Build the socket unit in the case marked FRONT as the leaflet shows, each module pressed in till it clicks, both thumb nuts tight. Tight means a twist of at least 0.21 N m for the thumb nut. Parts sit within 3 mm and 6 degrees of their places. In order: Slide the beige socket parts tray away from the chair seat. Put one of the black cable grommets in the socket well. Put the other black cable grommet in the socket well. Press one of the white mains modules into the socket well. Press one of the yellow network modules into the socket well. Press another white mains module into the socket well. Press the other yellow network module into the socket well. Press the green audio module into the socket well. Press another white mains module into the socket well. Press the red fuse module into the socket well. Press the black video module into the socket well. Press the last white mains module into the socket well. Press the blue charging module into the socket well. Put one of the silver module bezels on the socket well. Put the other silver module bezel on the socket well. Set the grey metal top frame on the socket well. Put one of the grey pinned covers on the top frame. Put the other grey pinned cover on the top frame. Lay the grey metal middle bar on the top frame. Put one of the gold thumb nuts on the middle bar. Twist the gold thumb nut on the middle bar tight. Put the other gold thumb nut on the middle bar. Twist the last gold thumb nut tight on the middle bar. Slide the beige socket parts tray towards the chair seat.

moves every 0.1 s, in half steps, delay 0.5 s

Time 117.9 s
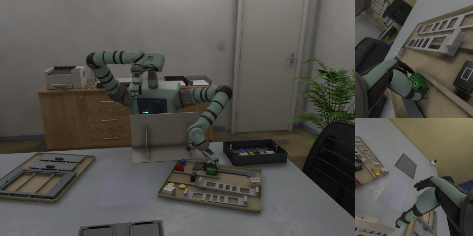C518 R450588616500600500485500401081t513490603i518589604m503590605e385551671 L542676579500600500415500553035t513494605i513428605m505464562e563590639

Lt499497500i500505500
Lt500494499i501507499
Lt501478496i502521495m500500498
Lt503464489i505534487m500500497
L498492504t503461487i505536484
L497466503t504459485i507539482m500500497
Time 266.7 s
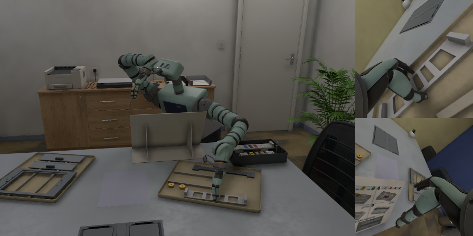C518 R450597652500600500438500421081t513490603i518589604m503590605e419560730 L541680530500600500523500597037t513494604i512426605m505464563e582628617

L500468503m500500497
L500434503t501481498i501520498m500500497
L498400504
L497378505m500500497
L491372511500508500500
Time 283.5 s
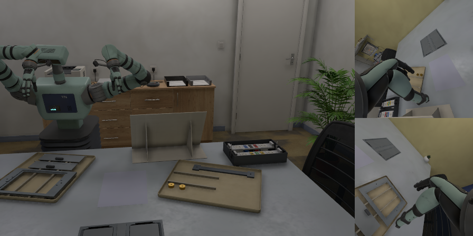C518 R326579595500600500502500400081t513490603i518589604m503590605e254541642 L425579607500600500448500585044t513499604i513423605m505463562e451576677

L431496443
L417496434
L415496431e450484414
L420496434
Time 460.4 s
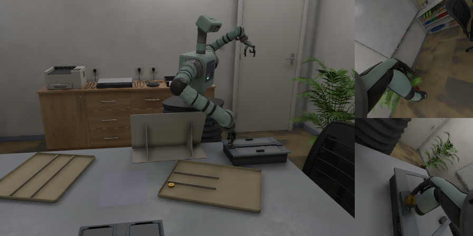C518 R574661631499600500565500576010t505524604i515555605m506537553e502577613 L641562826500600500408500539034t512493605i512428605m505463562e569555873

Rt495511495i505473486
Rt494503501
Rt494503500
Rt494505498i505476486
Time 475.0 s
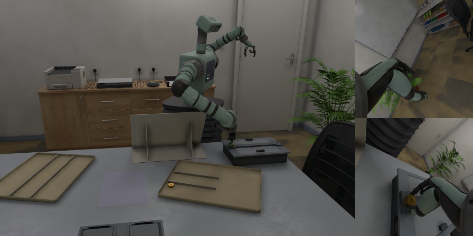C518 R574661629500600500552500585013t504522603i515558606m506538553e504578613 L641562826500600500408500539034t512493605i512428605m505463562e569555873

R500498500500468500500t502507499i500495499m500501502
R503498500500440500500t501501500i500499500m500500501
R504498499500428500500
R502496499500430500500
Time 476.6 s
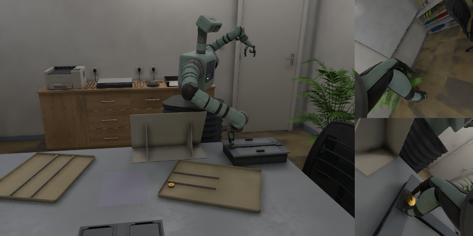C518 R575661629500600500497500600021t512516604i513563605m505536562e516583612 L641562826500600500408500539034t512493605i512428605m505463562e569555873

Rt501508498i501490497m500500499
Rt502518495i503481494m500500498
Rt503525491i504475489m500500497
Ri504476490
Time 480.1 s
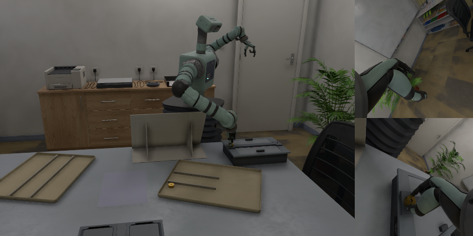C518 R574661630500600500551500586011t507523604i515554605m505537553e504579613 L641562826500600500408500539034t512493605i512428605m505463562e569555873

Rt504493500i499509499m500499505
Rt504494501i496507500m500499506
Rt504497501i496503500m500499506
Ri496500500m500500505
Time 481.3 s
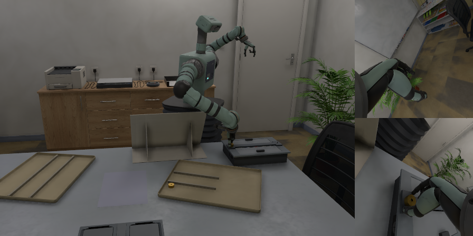C518 R574661629500600500534500594022t512515604i513564605m505536562e506580613 L641562826500600500408500539034t512493605i512428605m505463562e569555873

hold
hold
hold
hold
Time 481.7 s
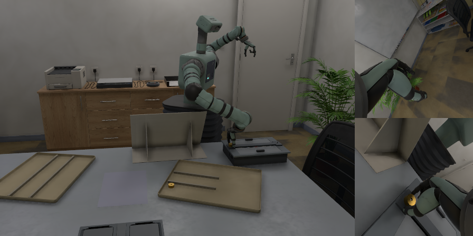C518 R575661629501600501466500594022t513515604i513564606m505536562e520583612 L641562826500600500408500539034t512493605i512428605m505463562e569555873

hold
Rt500502500i500496500
Rt500504500i500494500
Rt500504500
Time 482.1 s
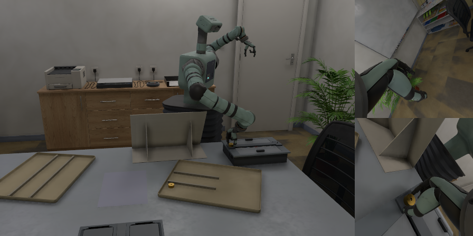C518 R575661629500600500452500588022t513515604i513564606m505536562e526583612 L641562826500600500408500539034t512493605i512428605m505463562e569555873

Rt500504500i500494500
Rt500504500i500494500
Rt500504500i500499499
Rt500504500i500499499
Rt500501500i500495499
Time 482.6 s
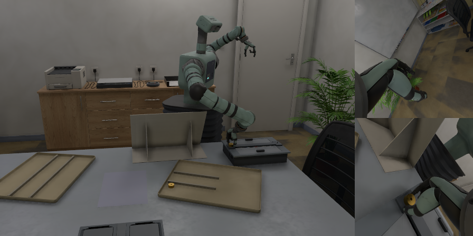C518 R575661629500600500452500588018t513518604i513560606m505536562e526583612 L641562826500600500408500539034t512493605i512428605m505463562e569555873

Rt501506499i501489498m500500499
Rt501511497i502483496m500500497
Rt502515496i503480494
Rt501515495m500500497
Rm500500497
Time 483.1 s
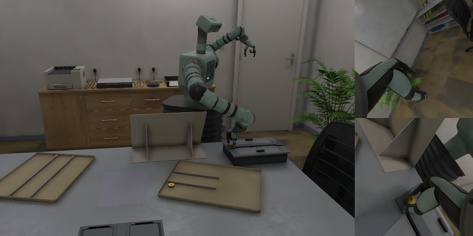C518 R575661629500600500452500588013t513522605i513558605m505536562e526583612 L641562826500600500408500539034t512493605i512428605m505463562e569555873

hold
Rm500500497
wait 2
Rt502515496m500500498
hold
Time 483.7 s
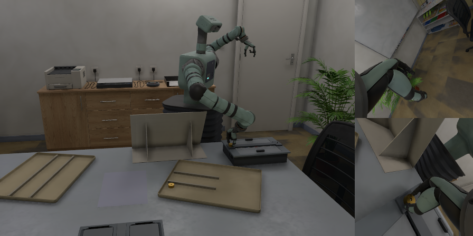C518 R575661629500600500452500588011t513523604i513556606m505536558e526583612 L641562826500600500408500539034t512493605i512428605m505463562e569555873

hold
Rm500501498
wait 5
Rt501509498i501491498m500500501
Rt500496500i500504500m500500502
Rt498495500i501505500
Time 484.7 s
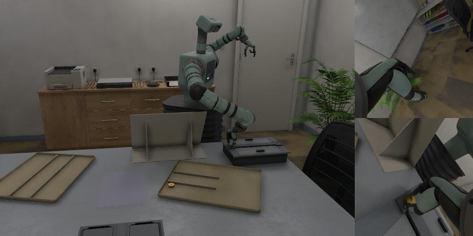C518 R575661629500600500452500588011t513523604i513556606m505537553e526583612 L641562826500600500408500539034t512493605i512428605m505463562e569555873

Rt493497500i506503500m500500502
Rt488501500i512498500m500500502
Rt486506500i514494500m500500502
Rt490508500i509492500m500500502
Rt499511500i501490499
Rt509515499i494485497
Rt514517497i491483494m500500501
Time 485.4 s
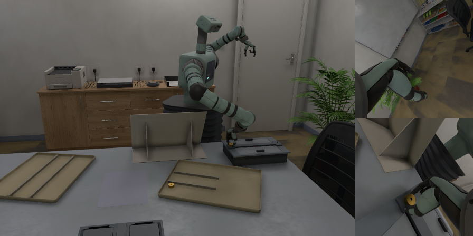C518 R575661629500600500452500588017t509519604i517560606m505537555e526583612 L641562826500600500408500539034t512493605i512428605m505463562e569555873

Rt514510498i492487495
Rt514509498
Rt514510497i492487494
Rt515511497
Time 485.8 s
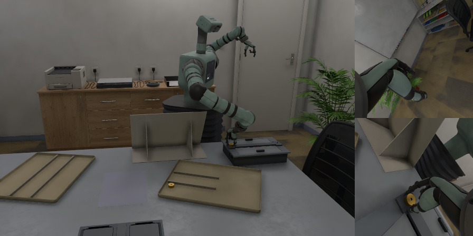C518 R575661629500600500452500588004t499527604i527551606m505537557e526583612 L641562826500600500408500539034t512493605i512428605m505463562e569555873

R498496501500500500500t516512496i493486494
Rt516513496i493486494m500500501
Rt517514495
Ri494485494
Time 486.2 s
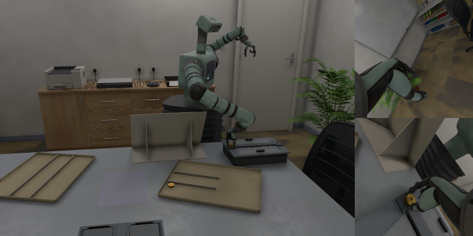C518 R575661629500600500452500588003t501528604i525551606m505537558e526583612 L641562826500600500408500539034t512493605i512428605m505463562e569555873

R503496500
Rt512495501i495502500
Rt511492501i498505500
Rt509492501i499506500
Rt502496500i504503499
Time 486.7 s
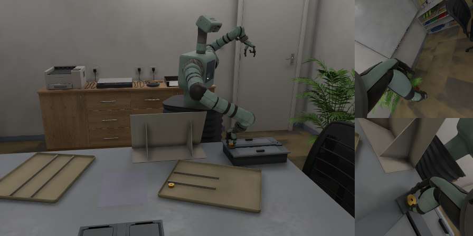C518 R574661629499600500451500587006t500527603i520553606m505537559e526583612 L641562826500600500408500539034t512493605i512428605m505463562e569555873

Rt491500500i510499500
Rt485505500i514495500
Rt486507500i513493500
Rt494510500i506491499
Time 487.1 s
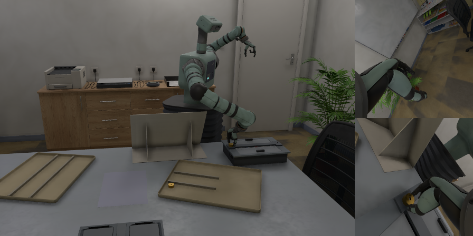C518 R575661630500600500451500587013t508522604i513557606m505537559e526583612 L642562826500600500408500539034t512493605i512428605m505463562e569555873

Rt505513499i497487497
Rt512517498i491483495
Rt515511499
Ri492487496
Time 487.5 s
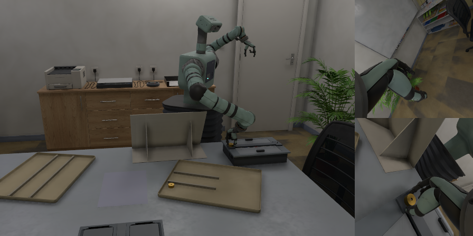C518 R575661629500600500452500588016t505519604i521559606m505537559e526583612 L641562826500600500408500539034t512493605i512428605m505463562e569555873

Rt514510498i492487495
Rt514510497
Rt514511497i492486494
Rt515512496
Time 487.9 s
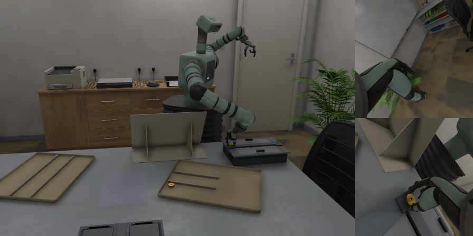C518 R575661629500600500452500588002t500529604i527550605m505537559e526583612 L641562826500600500408500539034t512493605i512428605m505463562e569555873

hold
Rt516513496i494485494
Rt517514496
Rt513514496i495485494
Rt512507498i497492496
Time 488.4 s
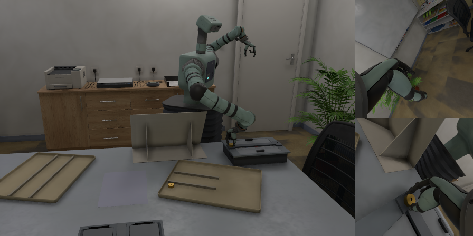C518 R575661629500600500452500588004t501528604i524551606m505537559e526583612 L641562826500600500408500539034t512493605i512428605m505463562e569555873

Rt510496501i498502499
Rt510492502i498507500
Rt509492502
Rt506495501i498503500
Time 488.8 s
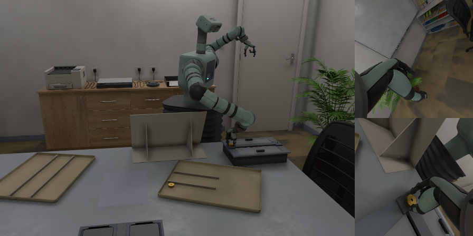C518 R574661629499600500451499587006t500527603i520553606m505537559e526583612 L641562826500600500408500539034t512493605i512428605m505463562e569555873

Rt504498500i497501500
Rt504499500i497501500
Rt499500500i501500500
Rt501500500i499500499m500499503
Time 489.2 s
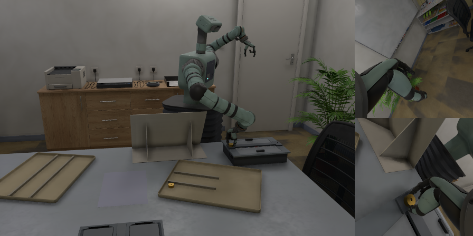C518 R575661629500600500451500587012t505523603i517557606m505537559e526583612 L641562826500600500408500539034t512493605i512428605m505463562e569555873

Rt501500500i499500499
Rt502499500i498502499
Rt501498500
Ri499502500m500500501
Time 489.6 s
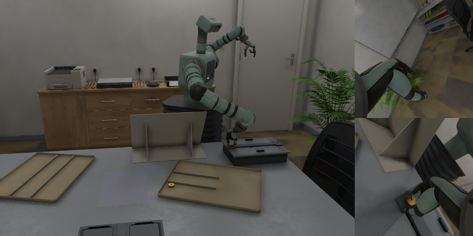C518 R575661629500600500452500588018t511518604i514560606m505537559e526583612 L641562826500600500408500539034t512493605i512428605m505463562e569555873

R497498500
R498500501
hold
hold
R497500500
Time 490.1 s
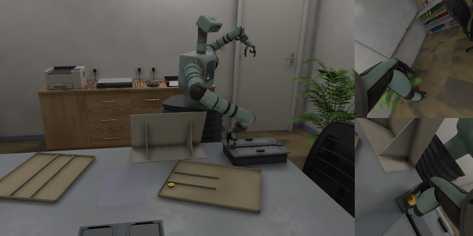C518 R575661629500600500452500588019t512517604i513561605m505536562e526583612 L641562826500600500408500539034t512493605i512428605m505463562e569555873

hold
R498498501
hold
R499498498
hold
Rt501499501
hold
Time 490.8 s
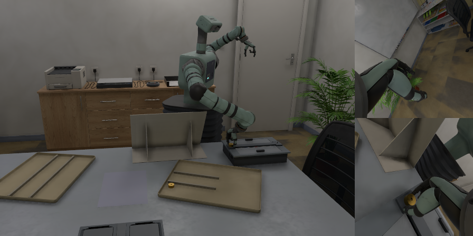C518 R575661629500600500452500588021t512516604i513562605m505536562e526583612 L641562826500600500408500539034t512493605i512428605m505463562e569555873

Rt500502500i500498500
Rt500506500i500496501
hold
Ri500496500
Rt500505500i500493500
Rt500505500i500492500
Rt500501500i500498500
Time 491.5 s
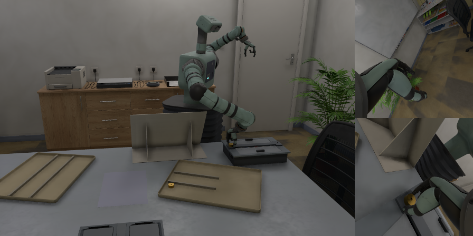C518 R575661629500600500452500588020t513516605i513562605m505536562e526583612 L641562826500600500408500539034t512493605i512428605m505463562e569555873

Rt500507498i501493498m500500499
Rt501513496i502487495m500500497
Rt502517494i503483494
Rt502516495m500500497
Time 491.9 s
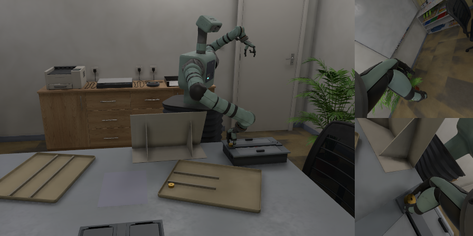C518 R575661629500600500452500588013t513521605i512558606m505536562e526583612 L641562826500600500408500539034t512493605i512428605m505463562e569555873

R498500501t502517495i503483495m500500497
hold
R497500500m500500497
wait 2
R497500500500506500500m500500498
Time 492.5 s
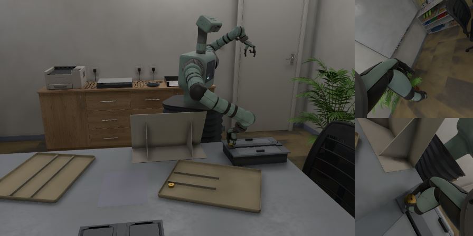C518 R575661629500600500452500588011t513523604i513556605m505536559e526583612 L641562826500600500408500539034t512493605i512428605m505463562e569555873

R497500500500516500500
R497500500500522500500
R497500500500524500500m500501498
R499500498499526498500
R500500500499526498500
R500500500500526500500t506517495m500501499
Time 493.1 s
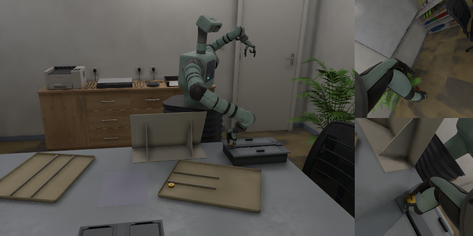C518 R575661629500600500454500589011t513523604i514556605m505536556e526583612 L641562826500600500408500539034t512493605i512428605m505463562e569555873

R500500500502526499500
R500500500502526499500
R500500500500522500500t510517495
R500500500499516498500
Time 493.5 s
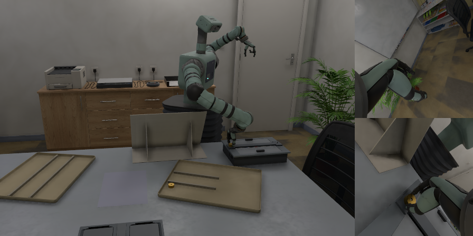C518 R575661629500600500470500595011t510523604i515556605m505537553e522583612 L641562826500600500408500539034t512493605i512428605m505463562e569555873

R500500500499512498500t513518495
R500500500500512500500
R502498499500510500500
R500498500500500500500t515518495i499484495
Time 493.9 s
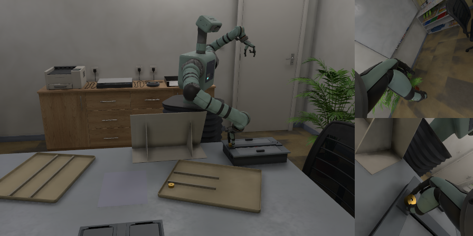C518 R575661629500600501488499599011t507523604i515555605m505538552e518583612 L641562826500600500408500539034t512493605i512428605m505463562e569555873

hold
hold
hold
Ri502486495
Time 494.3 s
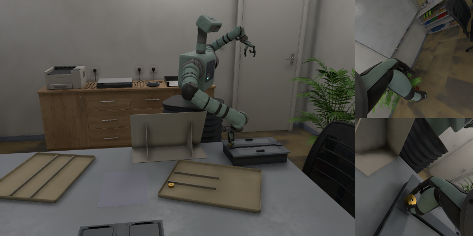C518 R574661629500600500497500600011t506523604i516555605m505538552e516583612 L641562826500600500408500539034t512493605i512428605m505463562e569555873

R497498500500500500500t511516495i502487496
Rt505507499i501494499
Rt499500500i500501500
Rt499498500i500501500
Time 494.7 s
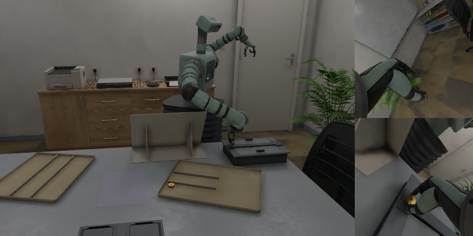C518 R575661629500600500496500600011t509523604i512555605m505538552e516583612 L641562826500600500408500539034t512493605i512428605m505463562e569555873

R494498500t500498500i500502500
Rt501497500i500502500
Rt501496500i500503500
Rt502496500i500504500m500499504
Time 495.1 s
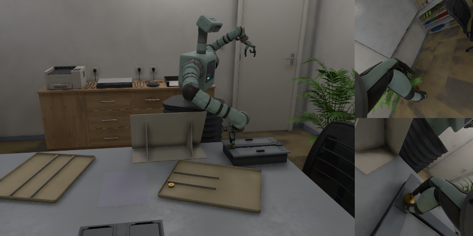C518 R576661629500600500496500600011t511523604i512555605m505538552e517583612 L641562826500600500408500539034t512493605i512428605m505463562e569555873

Rt503496500i500504500m500498506
Rt504497500m500499507
Ri501502500m500499506
Rt502501500m500500504
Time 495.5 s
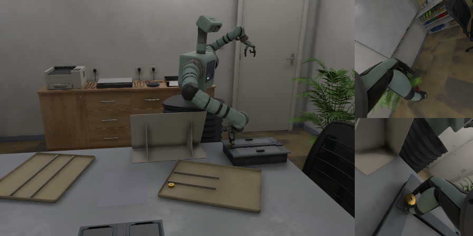C518 R575661629500600500496500600015t509520605i512558605m505538552e516583612 L641562826500600500408500539034t512493605i512428605m505463562e569555873

Rt500502500m500500503
hold
hold
Rt500507499i500493499m500500499
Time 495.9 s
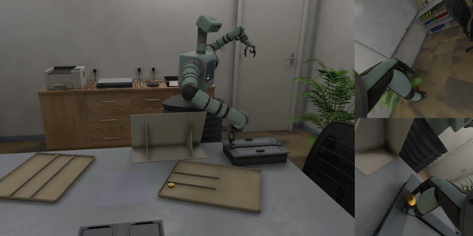C518 R575661629500600500497500600020t512516605i512562605m505536558e516583612 L641562826500600500408500539034t512493605i512428605m505463562e569555873

R498496501500498500500t500513497i501486497m500500497
Rt499499500i499499500m500500499
R498498501500498500500m500500501
Ri499505501
hold
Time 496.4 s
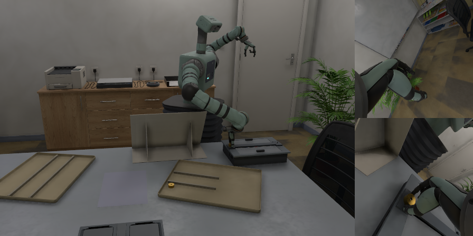C518 R575661629500600500497500600020t513517605i513563605m505536562e516583612 L641562826500600500408500539034t512493605i512428605m505463562e569555873

Ri500501500
hold
hold
hold
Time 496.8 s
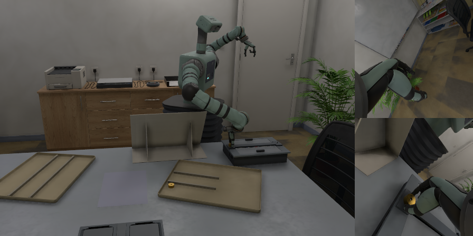C518 R575661629499600500495500600017t513519604i513560605m505536561e516583612 L641562826500600500408500539034t512493605i512428605m505463562e569555873

hold
Rt500504500i500496500
Rt500505500i500495500
R498500501t500505500i500495500
Rt500502500i500495500
Rt500499500i500494500
R499502498i500496500
R499502498t501507499i501494499
Rt501513497i502489496m500500498
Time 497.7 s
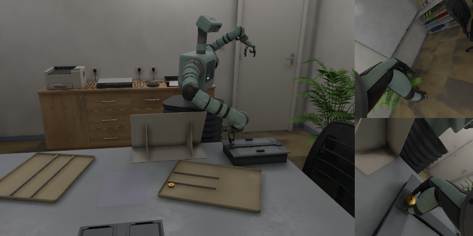C518 R575661629499600500495500600015t513520605i513558605m505536562e516583612 L641562826500600500408500539034t512493605i512428605m505463562e569555873

R499500498t502519495i503483494m500500497
R499500498
Rm500500497
Rm500500497
hold
